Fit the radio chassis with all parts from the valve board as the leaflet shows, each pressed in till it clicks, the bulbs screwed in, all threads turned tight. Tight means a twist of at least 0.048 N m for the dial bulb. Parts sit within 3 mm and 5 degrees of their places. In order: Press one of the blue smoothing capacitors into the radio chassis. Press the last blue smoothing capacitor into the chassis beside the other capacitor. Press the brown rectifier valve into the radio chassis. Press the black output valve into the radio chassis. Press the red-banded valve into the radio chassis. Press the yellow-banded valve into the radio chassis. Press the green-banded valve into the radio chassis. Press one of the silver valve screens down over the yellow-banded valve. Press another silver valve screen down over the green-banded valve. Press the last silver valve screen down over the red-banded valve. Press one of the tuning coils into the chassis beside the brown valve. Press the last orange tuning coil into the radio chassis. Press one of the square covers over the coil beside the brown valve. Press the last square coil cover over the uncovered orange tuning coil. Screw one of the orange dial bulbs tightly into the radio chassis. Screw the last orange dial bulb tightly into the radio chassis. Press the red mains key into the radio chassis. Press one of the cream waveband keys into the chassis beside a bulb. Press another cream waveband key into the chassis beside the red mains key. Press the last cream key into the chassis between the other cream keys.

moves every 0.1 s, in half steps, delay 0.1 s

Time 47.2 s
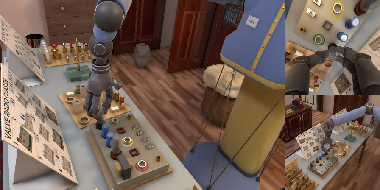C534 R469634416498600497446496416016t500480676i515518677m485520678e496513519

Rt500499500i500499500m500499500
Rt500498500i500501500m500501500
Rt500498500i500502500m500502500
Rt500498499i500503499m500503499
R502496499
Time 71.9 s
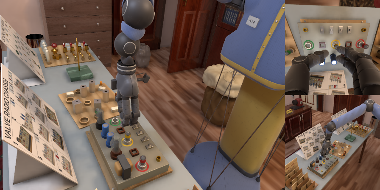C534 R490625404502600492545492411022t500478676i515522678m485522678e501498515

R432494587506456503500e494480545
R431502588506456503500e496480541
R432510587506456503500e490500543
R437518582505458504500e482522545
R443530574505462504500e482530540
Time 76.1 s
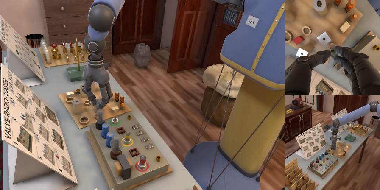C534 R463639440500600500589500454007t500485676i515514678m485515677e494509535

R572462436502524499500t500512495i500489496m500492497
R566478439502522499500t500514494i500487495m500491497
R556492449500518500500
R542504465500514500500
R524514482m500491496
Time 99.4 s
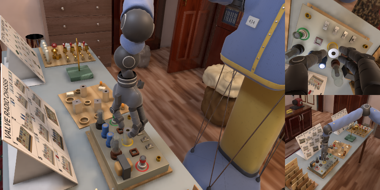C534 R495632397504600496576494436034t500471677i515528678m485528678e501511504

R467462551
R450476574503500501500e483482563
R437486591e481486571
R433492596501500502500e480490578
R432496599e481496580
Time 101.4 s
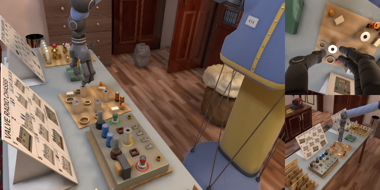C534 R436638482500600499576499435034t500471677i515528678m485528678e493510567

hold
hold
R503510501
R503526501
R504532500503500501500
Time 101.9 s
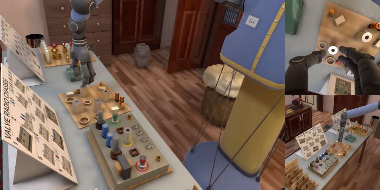C534 R437640483500600500576500435034t500471677i515528678m485528678e493510567

R503530498e492536491
R503526498e493542504
R503518501e494538506
R503508501
R503504498
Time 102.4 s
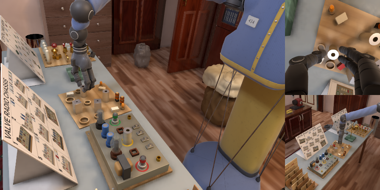C534 R437648483500600501576501435034t500471677i515528678m485528678e491518567

hold
hold
hold
Rt500505500i500496500m500495500
Rt500506500i500495500m500494500
Rt500506500i500495500
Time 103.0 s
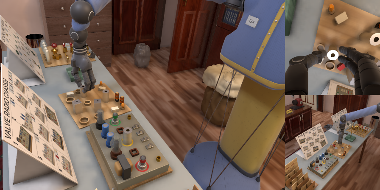C534 R437648483500600501576501435030t500473677i515526678m485526678e491519567

Rt500506500i500495500m500494500
Rt500501500i500495500m500499500
Rt500502499i500499500m500498499
R503498501t500513495i500492497m500490496
Rt500525489i500484493m500481493
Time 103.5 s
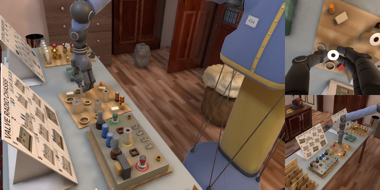C534 R437648483500600501576501435024t500476677i515522679m485523679e491519567

R502494499i500483493
R502482499
R505470497
R511454491m500481493
R519440480
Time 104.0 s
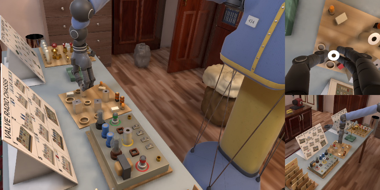C534 R437644482499600501576501435020t500479676i515521678m485522678e492516568

R535434457500500500500
R551434436t500523490i500483494m500480493e504468463
R564442419t500522491i500484494m500481493e504468451
R572452408e502480439
R575460406e502488435
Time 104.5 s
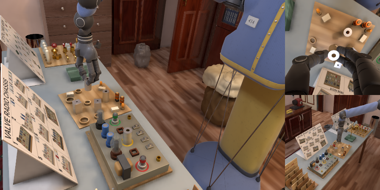C534 R450628466499600500576501435020t500479676i515521678m485522678e493507559

R576466403e503490429
R578472402499498498500e505492424
R578476402e508488422
R575480406e517470417
R570484416e519472420
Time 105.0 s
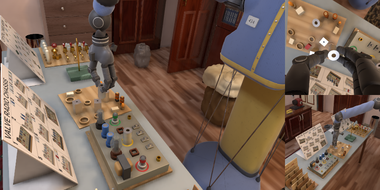C534 R468621442499600500576501435020t500479676i515521678m485522678e494503542

R559490430t500523490i500483493m500480493e513494437
R544500445t500522490m500481493e507508452
R529508465t500523490m500480493
R517512481t500521491i500484494m500482493
R510508490
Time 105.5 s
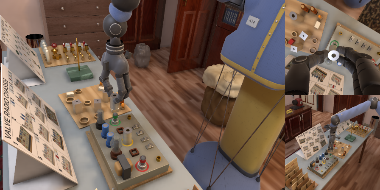C534 R481620424500600501576501435020t500479676i515520678m485522678e498499526

hold
hold
R503496501
hold
R501502502496500498500
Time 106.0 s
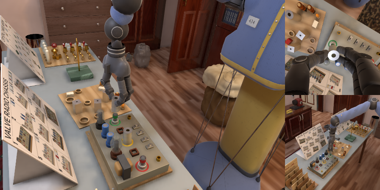C534 R482621423500600500576500435020t500479676i515520678m485522678e498500525

R499508503495500496500
R499516503496500498500
R503520501
R504526500
R502530499500500500500
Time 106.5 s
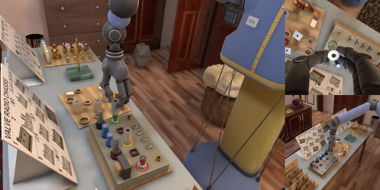C534 R482627423502600497576497436020t500479676i515520678m485522678e496505527

R497532499499500494500
R494530501497500490500
R495520503
R501510502499500498500e498512497
R504504500e500504496
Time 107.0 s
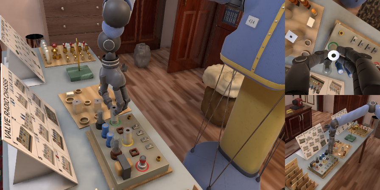C534 R480634424507600496576492436020t500479676i515520678m485522678e494510528

R505502497
R508500498
R510500497
R508500498499500503500
R506500499500500504500
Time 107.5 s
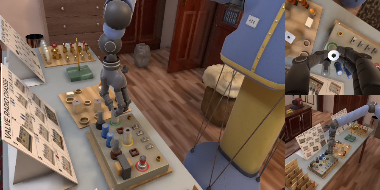C534 R482635423506600496576493436020t500479676i515520678m485522678e494511528

R504502500503500505500
R503504498504500507500
hold
hold
hold
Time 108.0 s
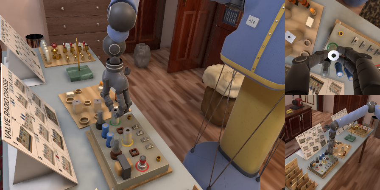C534 R482636423502600498576497435020t500479676i515520678m485522678e495510526

R503502501
R503510501
R503514498
R503516498
R503520501t500524490i500481493m500479493
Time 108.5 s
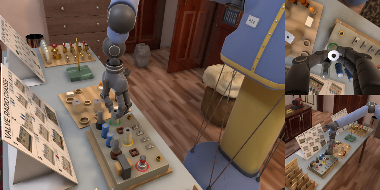C534 R482638423502600498576497435020t500479676i515520677m485522678e495511525

R503524501500500500500t500528487i500480492m500478492
Rt500530485i500477491m500475490
hold
R504510500
R504500500
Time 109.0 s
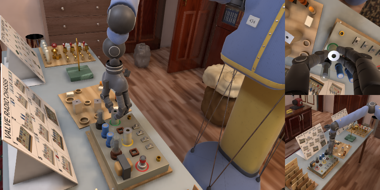C534 R482638423502600497576497435019t500480675i515520677m485522677e495512526

R504494500
R504490500
R504490500
R504490500t500527488i500480492m500477492
Rt500530485i500477490m500475490
Ri500477491
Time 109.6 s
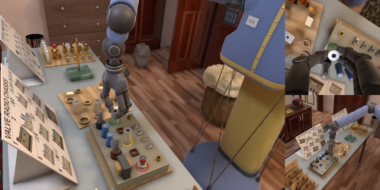C534 R482638423502600497576497435020t500479676i515520677m485522678e495512526

Rt500523490i500483494m500481493
Rt500508497i500494498m500493498
Rt500499500i500501500m500501500
Rt500498500i500502500m500502500
Rt500497500i500503500m500503500
Rt500497500i500504500m500504500
Rt500495500i500505500m500504500
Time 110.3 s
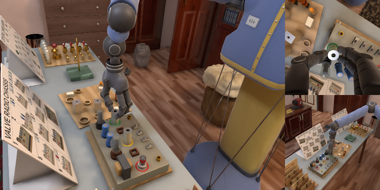C534 R482637423502600497576497435027t500475676i515524678m485526678e495511526

Rm500502500
hold
hold
R502496499
R502486499
R503474501e503488501
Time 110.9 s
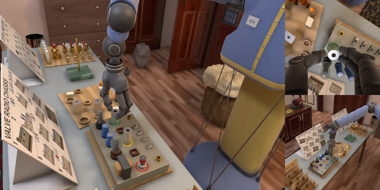C534 R482636423502600498576497435034t500471677i515528678m485528678e495511526

R502460508e504476507
R497454518
R486464545
R478482575
R471494595501500502500e492494578
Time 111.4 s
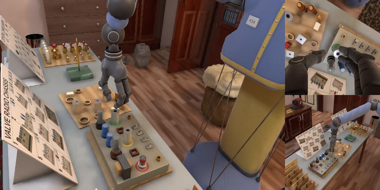C534 R479628431502600497576497435034t500471677i515528678m485528678e495505532

R470504605e494496582
R469510607503500501500e494504586
R469514603e496510581
R471516598503502501500
R475518586
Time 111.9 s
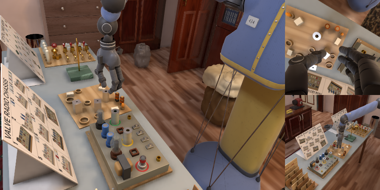C534 R470631462501600498576499435035t500471677i515528678m485528678e494505562

R480520566503500501500
R486522552
R493520532e499510519
R498518517501500502500
R501508506
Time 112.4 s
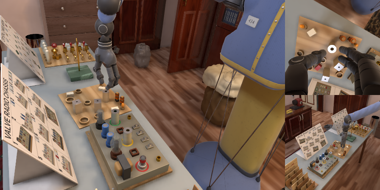C534 R466637475500600499576499435035t500471677i515528678m485528678e494507571

hold
R502496499
hold
R502500499
R501512497
R501524497
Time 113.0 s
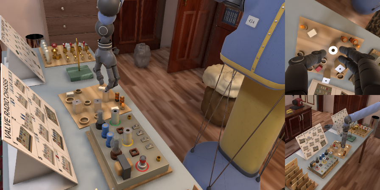C534 R466638475500600500576500435035t500471677i515528678m485528678e494508571

R501532497
R502532499
R502524499
R504516500
R504510500
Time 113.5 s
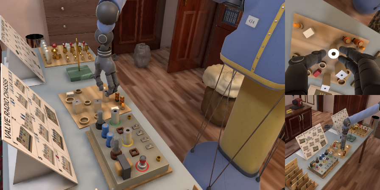C534 R465647475500600500576500435035t500471677i515528678m485528678e492513569

R502504499
R502500499
hold
hold
Rt500504500i500496500m500495500
Rt500505500m500494500
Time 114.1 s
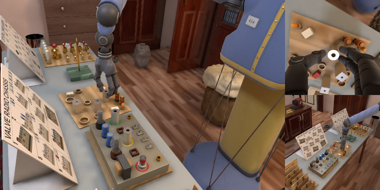C534 R465648475500600500576500435033t500471677i515527678m485527678e492514569

Rt500505500i500496500m500494500
Rt500505500i500496500m500494499
Rt500500501i500496500m500499499
Rt500499500i500495500
Rt500507498i500497499m500495499
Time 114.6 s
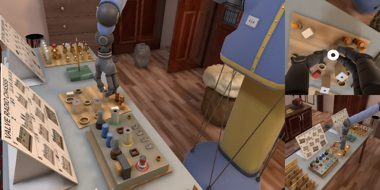C534 R465648475500600500576500435025t500475677i515522678m485523678e492514569

Rt500519493i500490496m500486496
R502496499t500525490i500485494m500482494
R502486499t500522490m500482493
R503472498i500484494m500481493
R506454494t500521491e505474497
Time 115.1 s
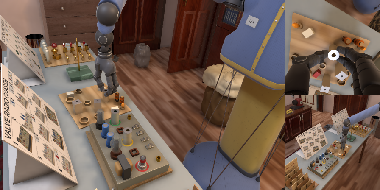C534 R465646475500600500576500435020t500479676i515521678m485522678e493513570

R509444488
R517436465
R527438443502500499500
R535442420t500523490i500481493m500478492
R541448407t500525489i500480492m500477491e504474419
